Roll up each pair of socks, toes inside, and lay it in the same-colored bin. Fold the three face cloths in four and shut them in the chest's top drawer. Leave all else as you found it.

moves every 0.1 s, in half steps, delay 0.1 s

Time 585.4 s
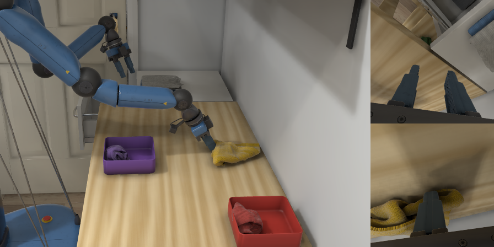C525 R536695623552584513489491599000e429627602 L447669738540590482572482567041e365651707

hold
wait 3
R496498500500500500510
R494494499500500500509
R492490499
R490486499500500500515
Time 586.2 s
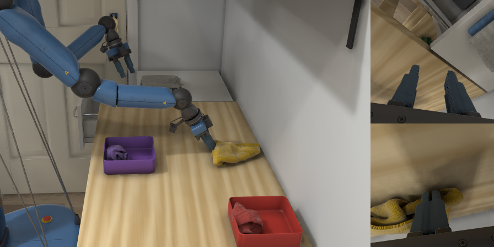C525 R535693623552584513489491599010e427629602 L447669738540590482572482567041e365651707

R488482499
R488480497500500500521
R487478494
R487476494500500500525
R489480495
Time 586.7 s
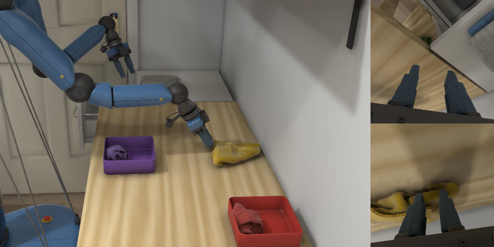C525 R532688622552584513489491599034e423633601 L447669738540590482572482567041e365651707

R492486497
R496490500
hold
hold
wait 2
R502498498504506499500
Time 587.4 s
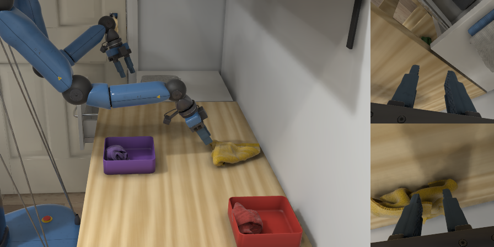C525 R531686622552584513489491599034e421634601 L447669738540590482572482567041e365651707

R502498498510512497500
R502498498516518498500
R504496499521522497503
R504494499523524497500
R504494499523524497500
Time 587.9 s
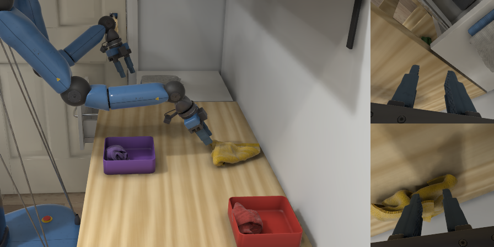C525 R532685621556582516501480598034e420635600 L447669738540590482572482567041e365651707

R504494499523524497500
R504494499523524497504
R504494499523524495500
R504494499523524495500
R504494499523524497500
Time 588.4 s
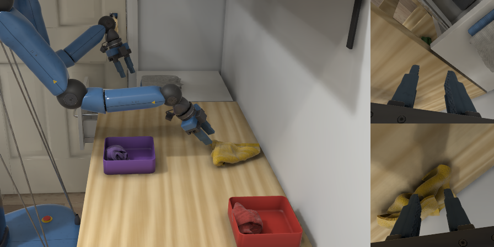C525 R533684621563575520524457587038e416637599 L447669738540590482572482567041e365651707

R504494497523524497500
R504494497523524497500
R504494497523524497503
R504494499523524497500
R502496498521524497500
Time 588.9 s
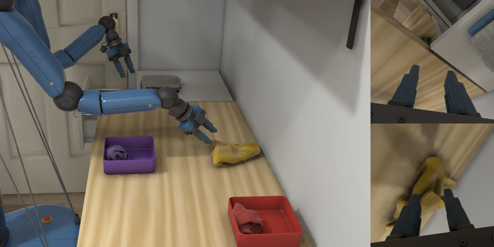C525 R534682620569569520540440570038e414638598 L447669738540590482572482567041e365651707

R502496496521524497500
R504494497523524495504
R504494497523524495500
R504494497523524497500
R504494497523524497500
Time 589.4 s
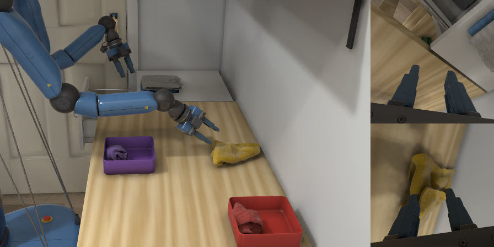C525 R535681619576562517551426544042e411640598 L447669738540590482572482567041e365651707

R502494496523524497500
R502494496523524497500
R504494497521524497500
R502496496517520496500
R502498498512514498500
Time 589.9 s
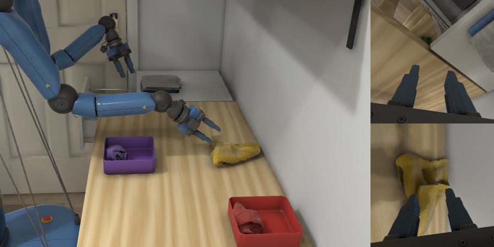C525 R537679618582557511555418513042e410641599 L447669738540590482572482567041e365651707

hold
R500498498502502500500
hold
hold
hold
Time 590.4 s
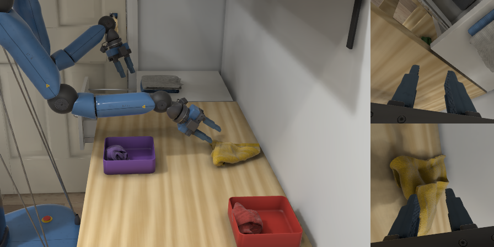C525 R537679618583556509555417506042e410641599 L447669738540590482572482567041e365651707

hold
R498508500
R498516498
R499522496
R499524494500500500497
R500522496
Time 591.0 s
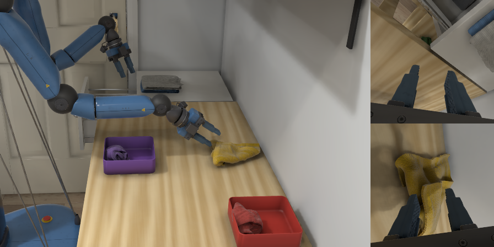C525 R537684617583556509555417506042e410641599 L447669738540590482572482567041e365651707

R504520499500500500497
R510516501
R514516502
R520514502
R524510503
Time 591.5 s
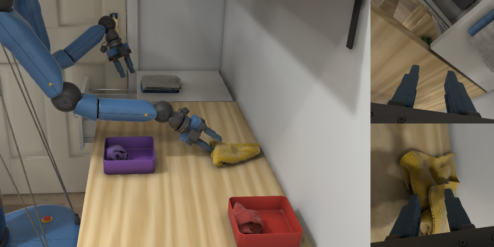C525 R539689617583556509555417506039e413639599 L447669738540590482572482567041e365651707

R522506503
R516504502
R508500501
R502498500
hold
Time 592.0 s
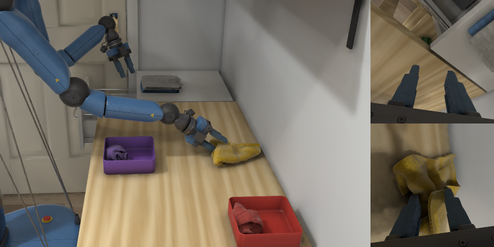C525 R544690618583556509555417506039e419635600 L447669738540590482572482567041e365651707

hold
hold
R500500500
R500500500500500500491
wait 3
R500500500500500500490
hold
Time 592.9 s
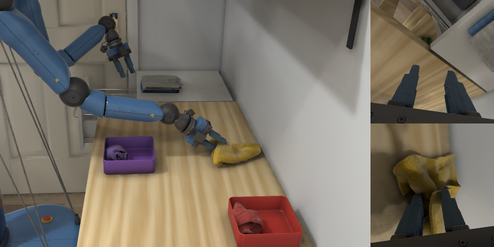C525 R544690618583556509555417506030e419635600 L447669738540590482572482567041e365651707

hold
hold
R500498500500500500490
hold
hold
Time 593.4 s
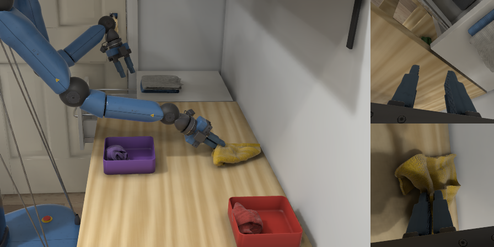C525 R544690618583556509555417506010e419635600 L447669738540590482572482567041e365651707

hold
R498500500500500500495
R498500500500500500495
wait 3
R500498500500500500490
hold
hold
R500500500
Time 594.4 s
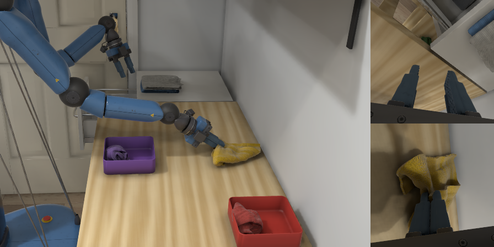C525 R543690618582556509555417506005e419635600 L447669738540590482572482567041e365651707

hold
hold
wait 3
R500494500 L500494500
R500482500e500482500 L500482500e498482500
R500466500e500464500 L500466500e498464498
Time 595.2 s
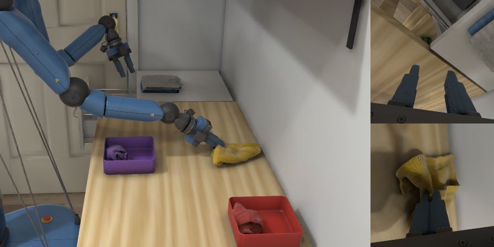C525 R544689618582556509556417506005e419635600 L447668738540590482572482567041e365650707

R500452500e498458500 L498454500e500456500
R498448500e496462500 L498448500e504458502
R498454500e496462500 L500452500e502460502
R500460500e500460500 L500460500e500460500
R500464500e502460500 L500466500e498460498
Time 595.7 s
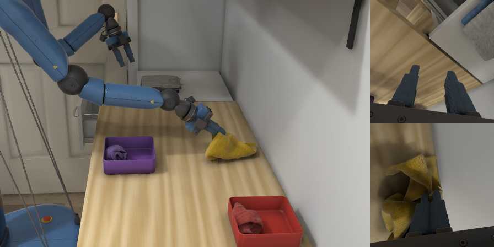C525 R543675618582556509556417506005e419623600 L447654738540590482572482567041e365638707

R500474500e504460500 L500476500e495464495
hold
hold
hold
hold
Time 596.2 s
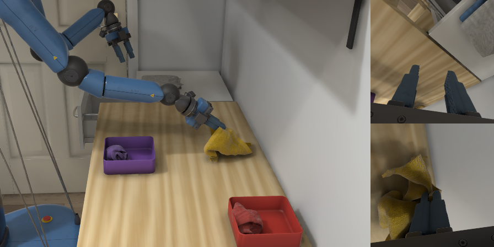C525 R543672618582556509555417506005e419617600 L446651738540590482572482567041e365633707

L500498500
hold
hold
R498486500494496499500
R496472501488490502500
R494458503481484506500
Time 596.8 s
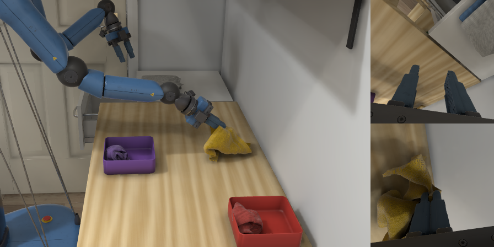C525 R543669618582557510556418512005e418618600 L447651738540590482572482567041e365633707

R491448505477478507500
R489444509473476507500
R489446511473478507500
R487450510473478507500
R484452512473476507500
